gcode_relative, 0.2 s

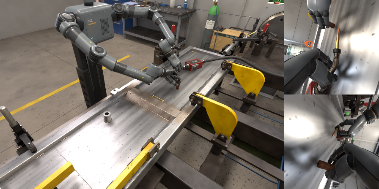R 714 150 140, 79 23 -58, -28 96 -1, 21, tips 17 26 124, 25 63 125, 6 63 125, -13 40 67. L 604 331 119, 13 45 -88, -92 39 6, 11, tips 17 -31 124, 25 -59 125, 6 -59 125, -14 -58 121. Camera 1117 -732 787, -49 60 -63, 77 64 1

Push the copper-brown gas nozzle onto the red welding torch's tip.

T1 G91 G1 X0.0 Y0.0 Z0.0 A0.0 B0.0 C0.0 S12.3
T1 M100 (thumb) 0.0 2.8 0.0
T1 M100 (index) -0.8 -3.0 0.1
T1 M100 (middle) 0.0 -3.1 0.0
T2 G91 G1 X0.0 Y0.0 Z0.0 A0.0 B0.0 C0.0 S3.6
T2 M100 (thumb) -0.5 -0.1 0.1
T2 M100 (index) -0.3 2.9 0.1
T2 M100 (middle) 0.0 0.1 -0.3
T2 M100 (ring) 0.2 -2.0 0.1
